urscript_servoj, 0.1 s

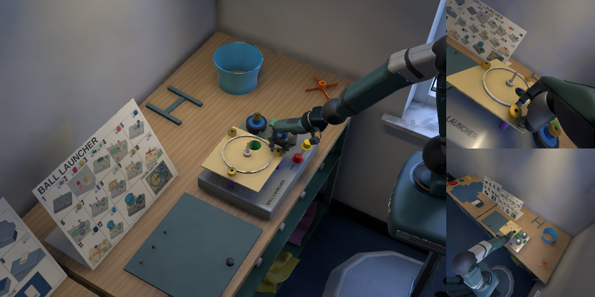R joints -6 6 137 -8 17, 518 76 971, 14 19 -97, 99 -12 11, 5, tips 2 33 122, 18 62 126, 7 44 69. Torso joints 602. Base. Camera 190 1210 2249, 28 -62 -74, -91 -42 0
servoj([-0.1124, 0.1106, 2.3869, -0.1421, 0.2926])
rq_move(243)
set_thumb([0.002, 0.033, 0.122])
set_index([0.018, 0.062, 0.126])
set_middle([0.007, 0.044, 0.069])
set_torso([0.602])
set_base([0.000, 0.000, 0.0000])

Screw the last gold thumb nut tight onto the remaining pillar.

servoj([-0.1113, 0.1068, 2.3888, -0.1367, 0.2970])
rq_move(219)
set_thumb([0.016, 0.024, 0.124])
set_index([0.015, 0.066, 0.126])
set_middle([0.007, 0.044, 0.070])
set_base([0.000, 0.000, -0.0005])
